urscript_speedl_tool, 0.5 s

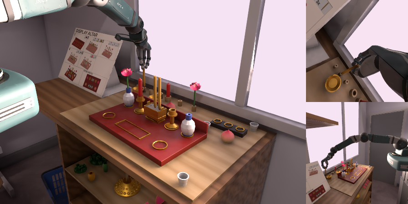R -42 365 1200, 0 100 0, 43 0 90, 3, tips 15 37 124, 24 57 125, 6 54 125. Base. Camera 509, 0 42 91, 100 -1 0

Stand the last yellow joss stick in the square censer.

speedl(in_tool([-0.001, -0.002, -0.059, 0.00, 0.00, 0.00]), a=5)
rq_move(255)
set_thumb([0.001, 0.002, 0.000])
set_index([0.001, -0.003, 0.000])
set_middle([0.000, -0.002, 0.000])
set_base([0.000, 0.000, 0.000])
